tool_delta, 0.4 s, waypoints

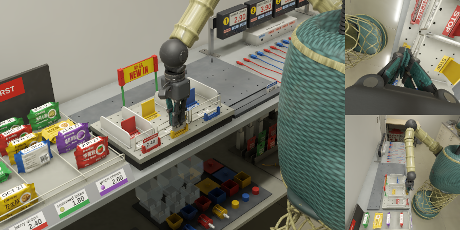R -25 910 1452, 0 100 -1, -66 1 75, 1. Camera 975, -2 52 85, 100 4 0

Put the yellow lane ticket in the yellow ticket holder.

R500501511500500500499
